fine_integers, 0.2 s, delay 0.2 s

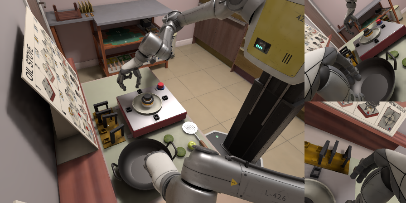R 584 -318 130, 2 11 -99, 95 -30 -1, 45, tips 14 20 134, 25 81 136, 7 82 136, -11 43 71. L 666 141 158, 0 -20 -98, 1 98 -20, 26, tips 15 -30 134, 25 -71 135, 7 -72 135, -11 -43 71. Base. Camera 799 350 699, -32 -64 -69, -90 44 1
58436,-31763,13041,-24691,-18092,-1324,4519,1356,2005,13407,2547,8130,13588,711,8159,13564,-1062,4346,7089,66625,14070,15811,-87,-31219,3200,2558,1513,-2962,13398,2544,-7115,13534,660,-7165,13500,-1109,-4326,7083,0,0,0

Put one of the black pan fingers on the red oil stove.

64776,-31534,13275,-28565,-11505,-2101,4492,1346,2030,13386,2545,8125,13590,700,8236,13530,-1063,4326,7101,66629,14074,15802,-86,-31214,3204,2609,1529,-2934,13350,2544,-7135,13538,658,-7184,13507,-1109,-4326,7094,9,9,5
